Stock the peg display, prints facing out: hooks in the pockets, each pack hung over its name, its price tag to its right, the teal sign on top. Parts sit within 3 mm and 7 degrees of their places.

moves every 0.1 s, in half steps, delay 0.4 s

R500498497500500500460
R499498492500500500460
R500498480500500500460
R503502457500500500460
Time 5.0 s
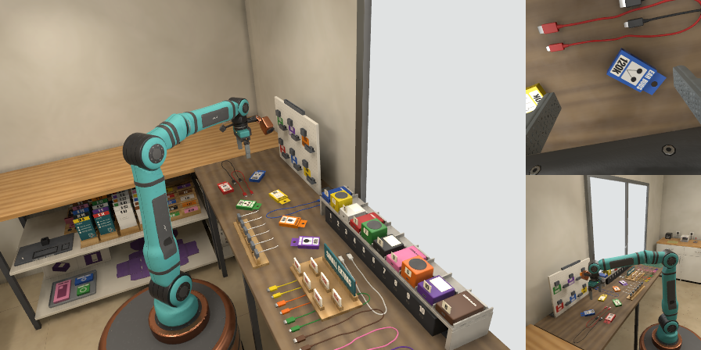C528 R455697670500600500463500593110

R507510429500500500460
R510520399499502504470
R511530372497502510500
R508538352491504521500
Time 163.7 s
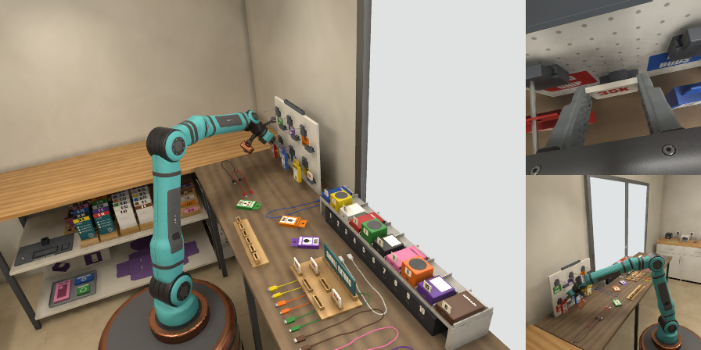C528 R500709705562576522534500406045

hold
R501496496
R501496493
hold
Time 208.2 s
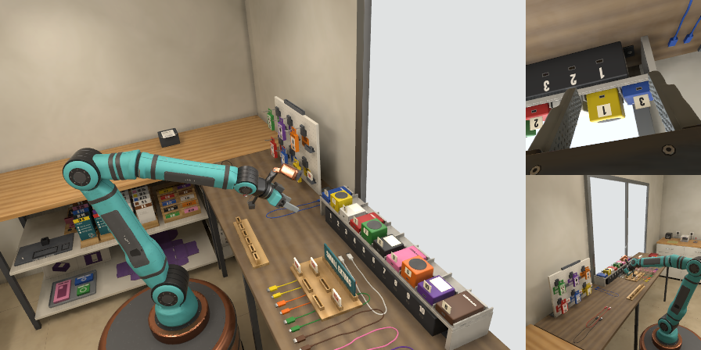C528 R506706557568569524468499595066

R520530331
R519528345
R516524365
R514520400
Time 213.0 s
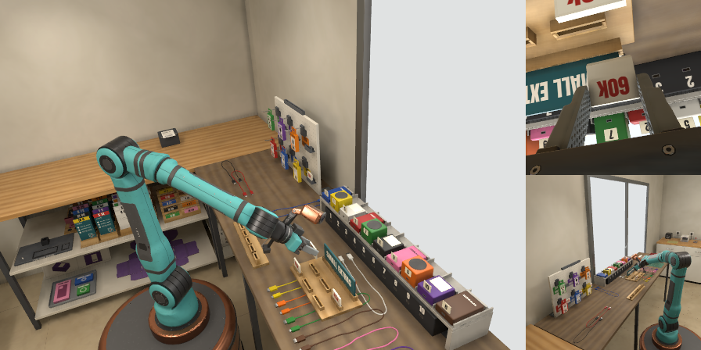C528 R518714510567571523468500595045

R512434661
R512436664
R511440665
R511440665501498498500
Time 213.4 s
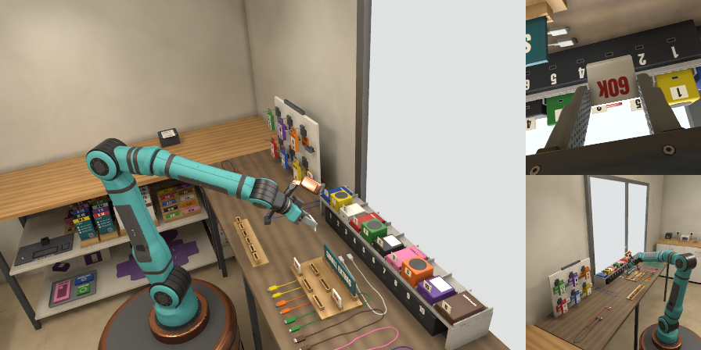C528 R520702533567571523467501594045

R510444667
R510444667503496500500
R507446667
R507446667
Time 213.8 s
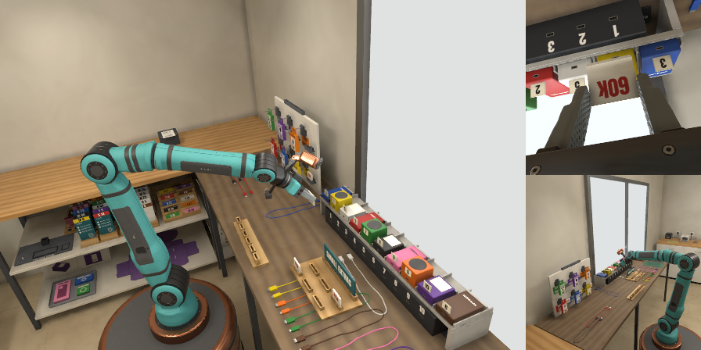C528 R523692558567571523467501594045

R504446668
R504446668
R504448668
R502448664
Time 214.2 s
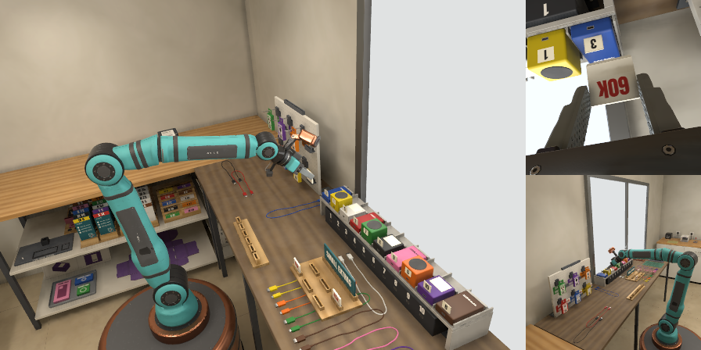C528 R525683585567571524466500594045

R503454649
R502460631
R507474596
R510488566
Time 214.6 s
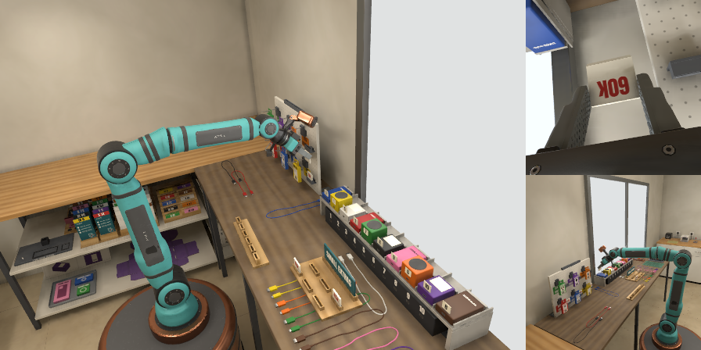C528 R526675611566571524466500594045

R509494535
hold
hold
hold
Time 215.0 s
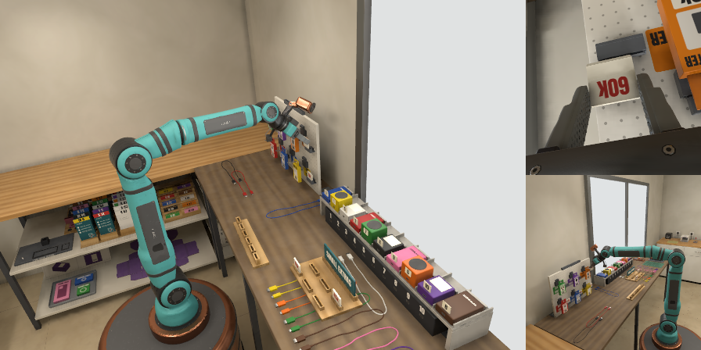C528 R527670632566571524466500594045

hold
hold
hold
R498498496
hold
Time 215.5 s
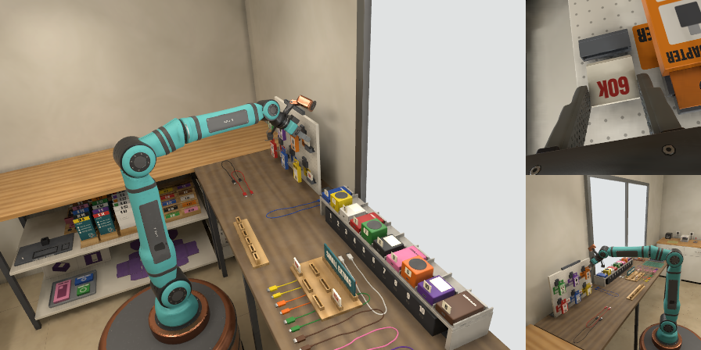C528 R528669635566571525465500594045

R498498496
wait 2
R503504500
R507510501499502502500
R507520501
R506524499
R501526498
R498524499
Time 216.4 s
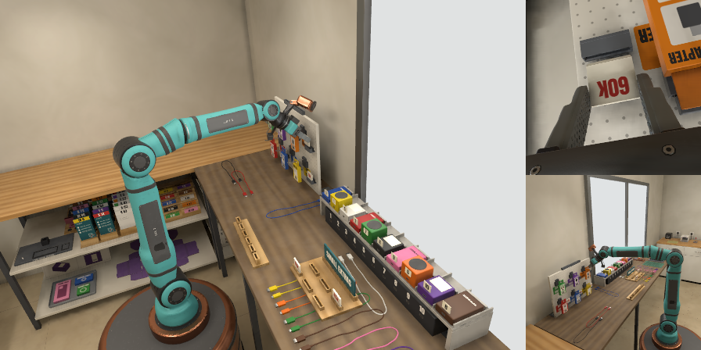C528 R528669634566571525465500594045

R498516499
hold
hold
hold
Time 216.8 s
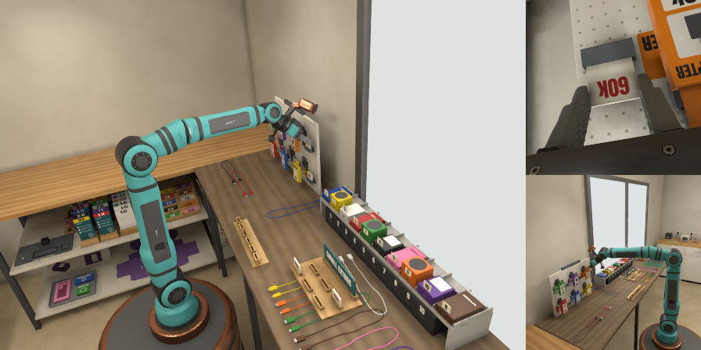C528 R529673635566571524466500594045

hold
R498498499500500500510
R498498499500500500506
hold
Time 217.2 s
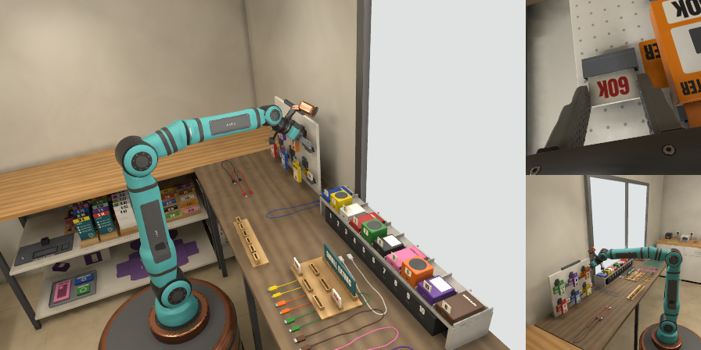C528 R529676635566571524466500594045

hold
hold
hold
R489488494
R481478492
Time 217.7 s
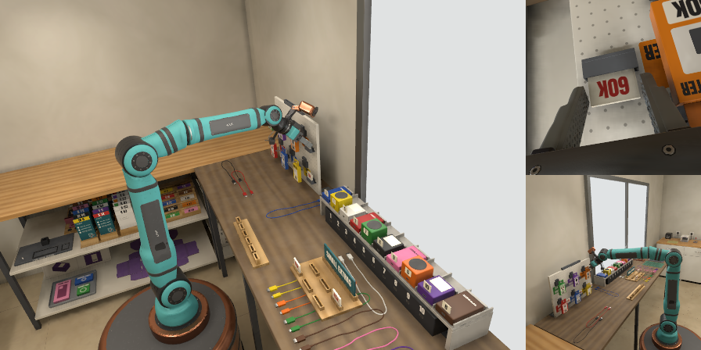C528 R529676635566571524466500594051

R470466487
R465464483
R468476470
R474496452
R476516420
R473532391
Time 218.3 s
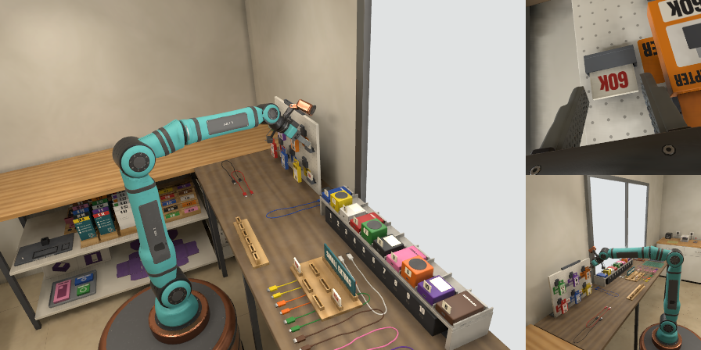C528 R526673633566571524466500594051

R471544364
R468552349
R468558341500502497500
R468560339
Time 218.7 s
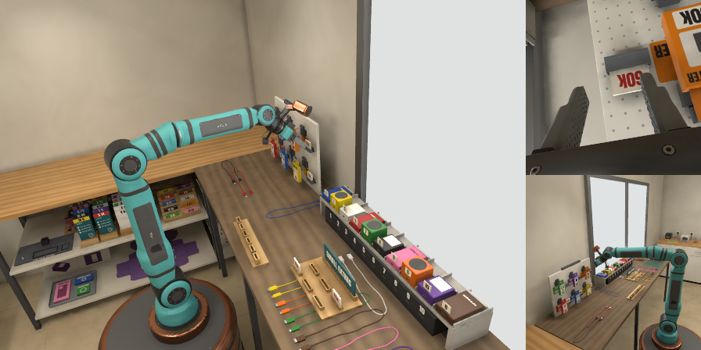C528 R522672625566571524466500594051

R469560337
R469560337
R469560337
R469562337500502500500
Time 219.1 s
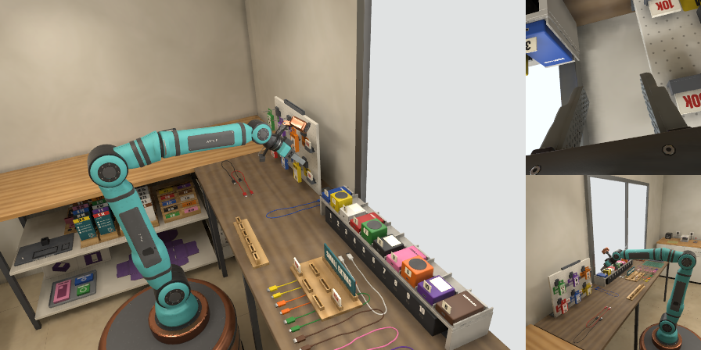C528 R517681602567571524466500594051

R469560337
R471560336
R471560336497504500500
R471560336
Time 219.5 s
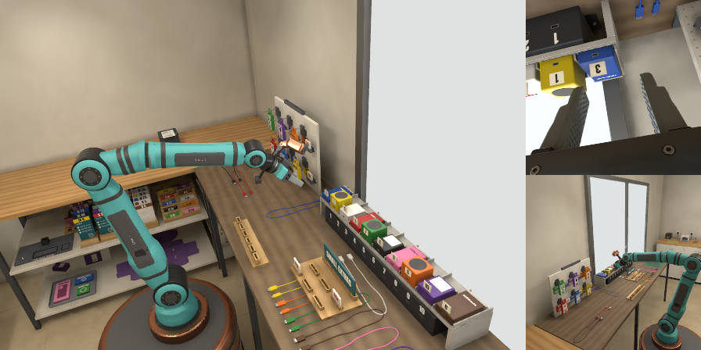C528 R513691576567570524466500594051

R471558336
R469556334
R469554334500500500500
R469552337
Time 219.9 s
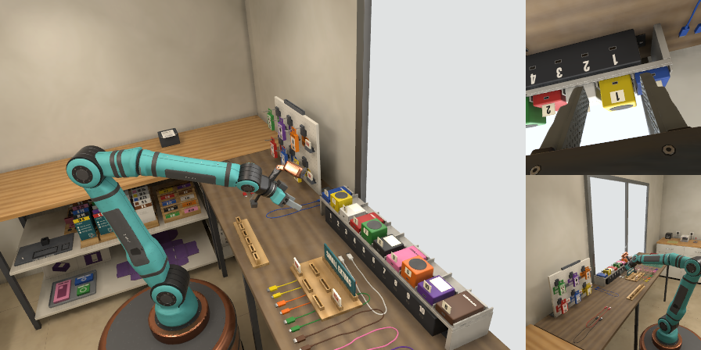C528 R508701550567570524467500594051

R472546350
R475540369
R480530401
R487522432
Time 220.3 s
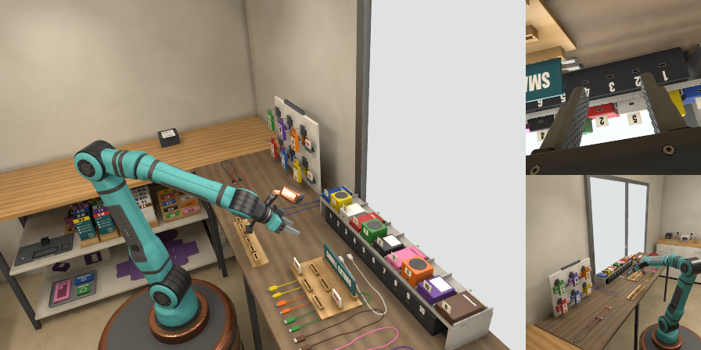C528 R503710524568570523468500595051

R494514462
hold
hold
hold
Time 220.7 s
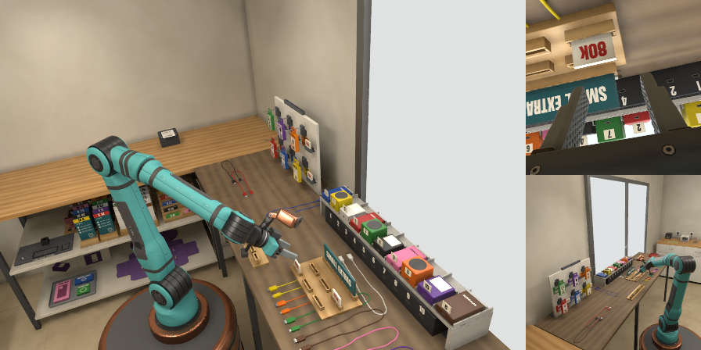C528 R499716504568570524468500595051

hold
hold
hold
R498496503
hold
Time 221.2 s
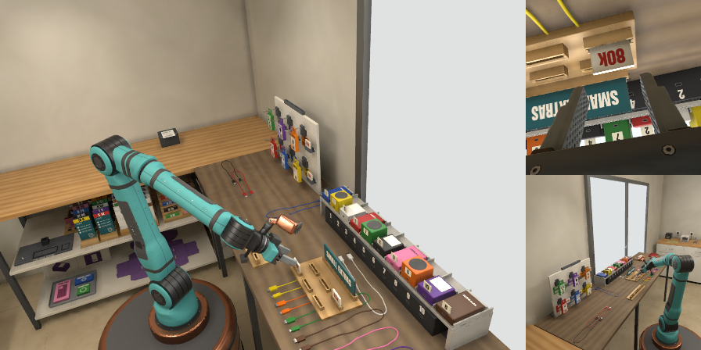C528 R499718501568570523468500595051

hold
R499498502
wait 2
R502508501500500500508
R505518504
R514536505
R519546508
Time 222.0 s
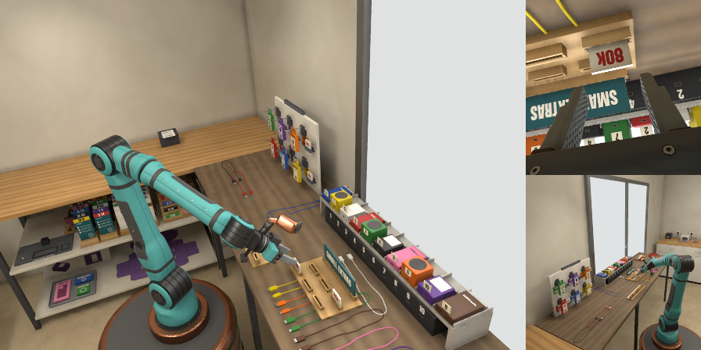C528 R499718501568570523468500595051

R518546506
R514538505
R506524505
hold
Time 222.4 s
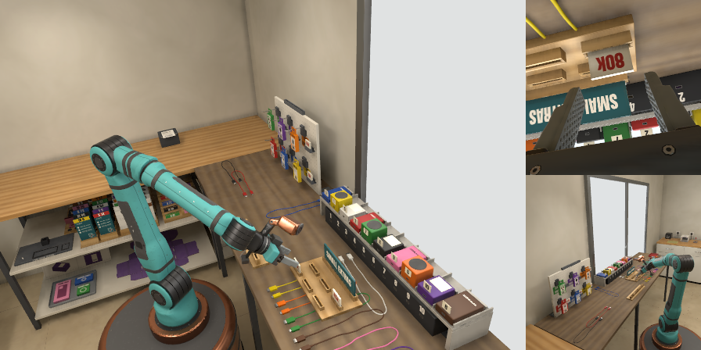C528 R500720502567570523468500595059

hold
hold
hold
R500498500500500500482
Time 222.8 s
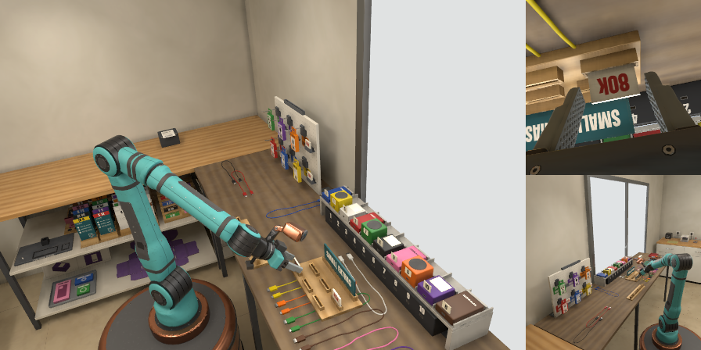C528 R503727503567570523468500595059

hold
hold
R497498500
hold
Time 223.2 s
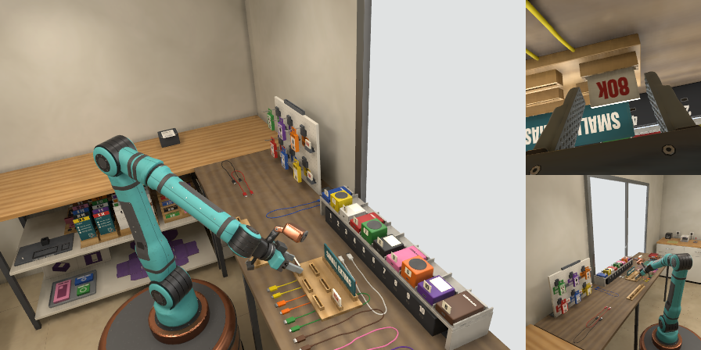C528 R503728503567570523468500595058

R497498500500500500494
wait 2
R497484500
R497472500
R498456503
R495452509
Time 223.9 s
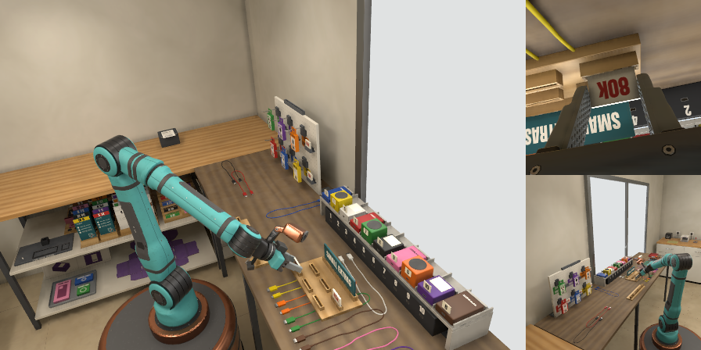C528 R503728503567570523468500595045

R487452530
R477454556
R466450590
R455446620
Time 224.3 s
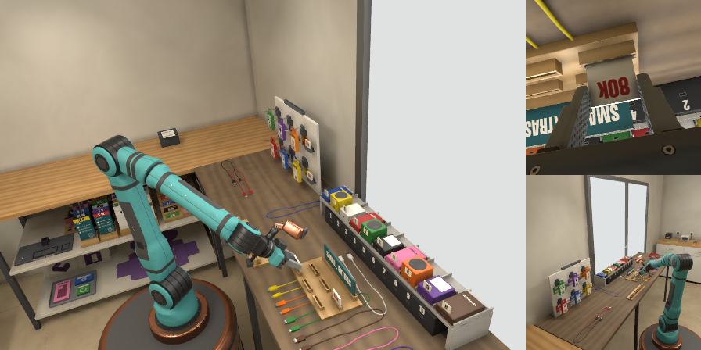C528 R503724503567570523468500595045

R448442642
R444442651
R445444652
R448446649
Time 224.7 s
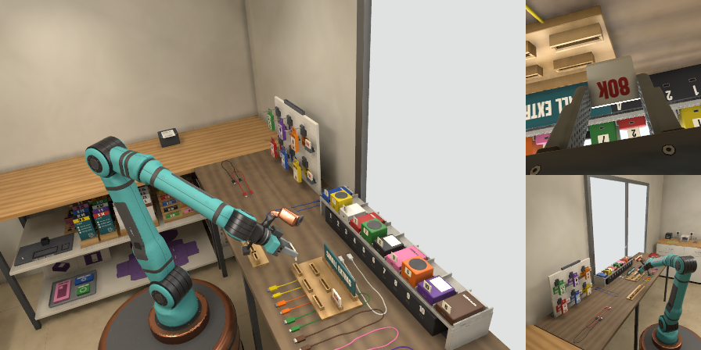C528 R500717512567570523468500595045

R451448642
R453450636
R458450629
R462452627
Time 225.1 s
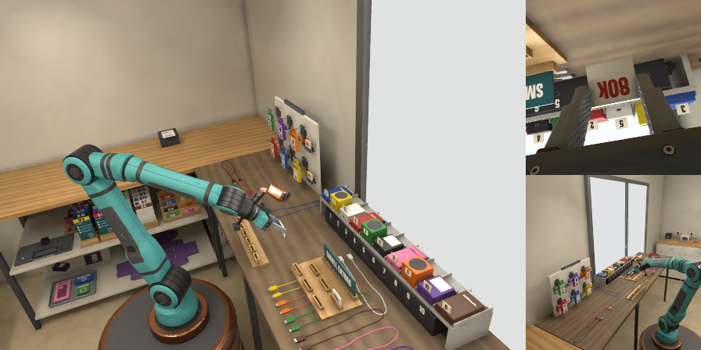C528 R492708536567571522468500595045

R463452626
R466452625500498500500
R468452627
R470452626
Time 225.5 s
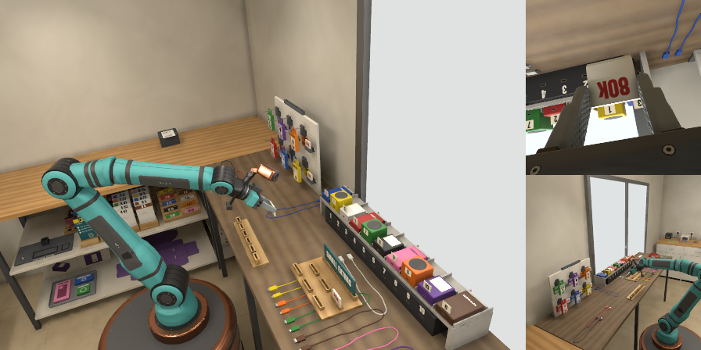C528 R485700557567571522468500595045

R472450630
R474448634
R478444642
R481440652502496501500
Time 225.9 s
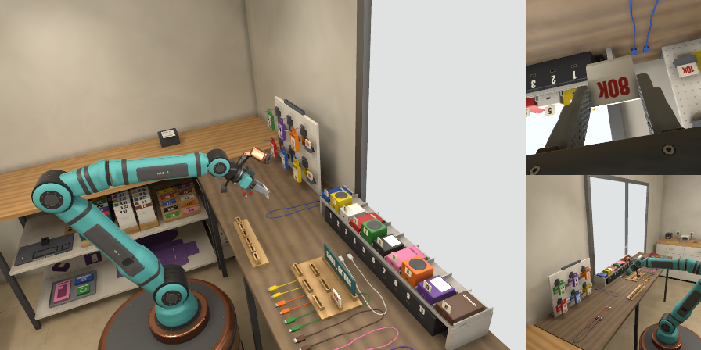C528 R479693577567571522468501595045

R488436660
R494434665
R505432666
R515432666
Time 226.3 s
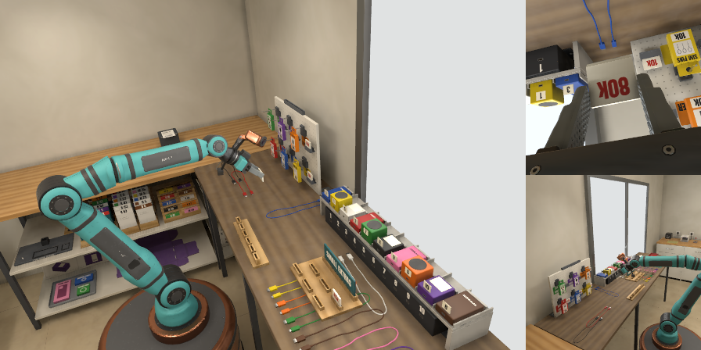C528 R475685598567570522468501595045

R531434663500498500500
R547436658
R570444648
R593452638501498498500
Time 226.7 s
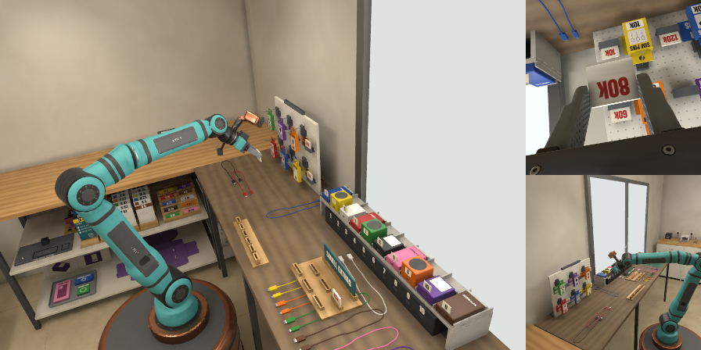C528 R475674624567571523467501594045

R614472621
R632494604
R633516580
R623534560
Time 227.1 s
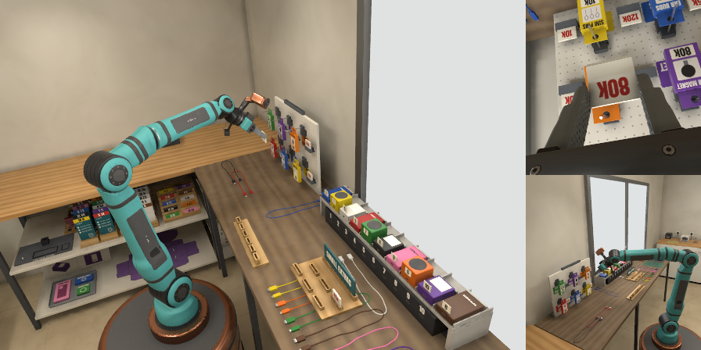C528 R483664649566571523466501594045

R596538539
R567534524
R540520511
R518510503
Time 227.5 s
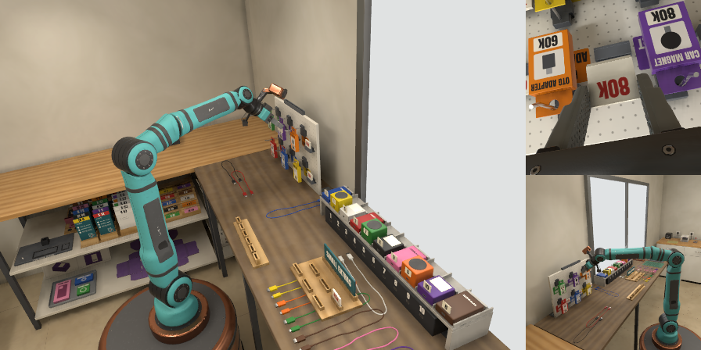C528 R503664665566571524465501594045

hold
hold
hold
hold
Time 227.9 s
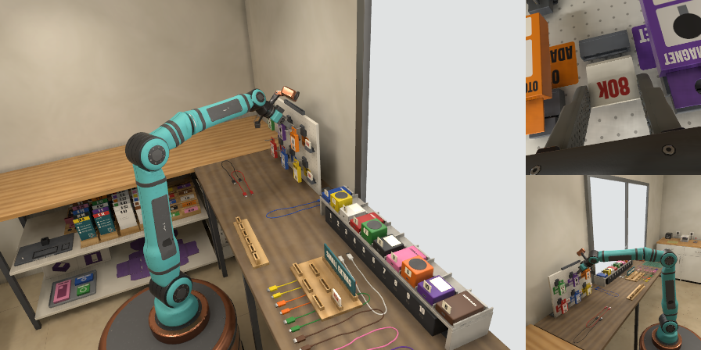C528 R514669670567571524465501594045

hold
R498496496
R499496494
hold
R499496494
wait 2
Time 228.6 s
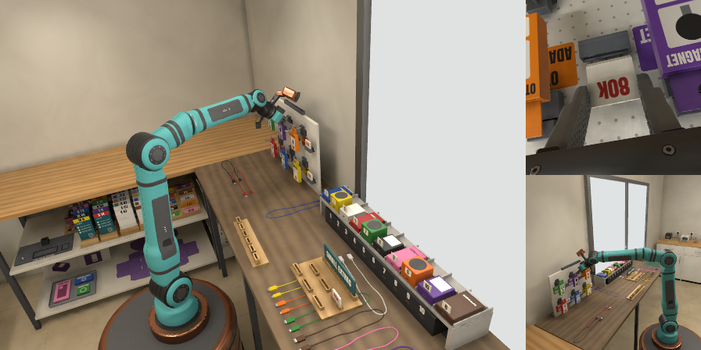C528 R515670670567570524465501594045

R502502497500500503500
R507508498502498504500
R508518499
R507524498
R501526498
R500524497
